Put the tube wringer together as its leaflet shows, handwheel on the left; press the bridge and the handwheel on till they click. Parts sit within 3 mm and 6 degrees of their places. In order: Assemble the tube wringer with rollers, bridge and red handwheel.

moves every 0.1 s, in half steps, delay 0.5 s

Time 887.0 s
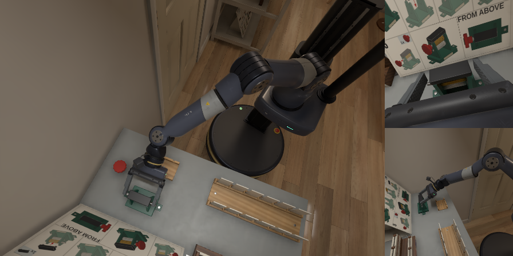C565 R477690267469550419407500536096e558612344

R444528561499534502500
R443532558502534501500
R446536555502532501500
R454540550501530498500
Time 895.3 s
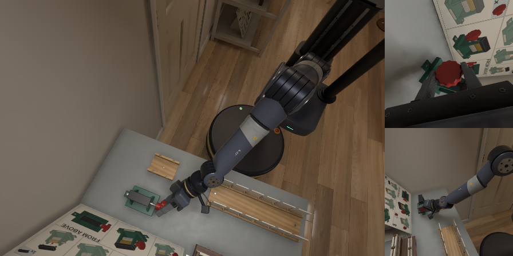C565 R494700259429556457476424440049e577604324

R496498503
R493498505
R490500506
R490500506
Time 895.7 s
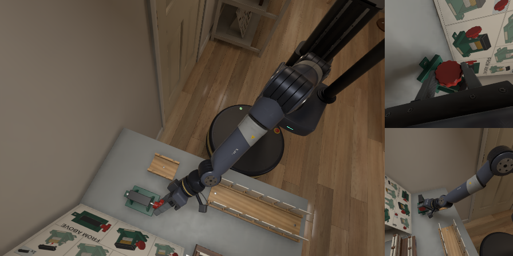C565 R492700260429556457477424439049e576605324

R492498507
R489498508
hold
R490500506
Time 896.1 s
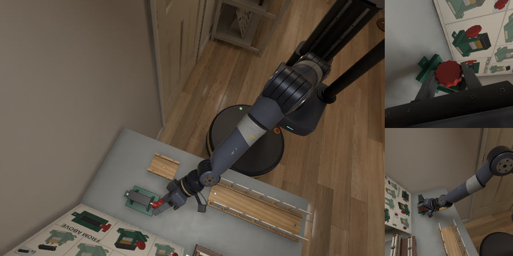C565 R492700260429556457477424439049e576605325

hold
hold
R501498503
R510498498500500500500
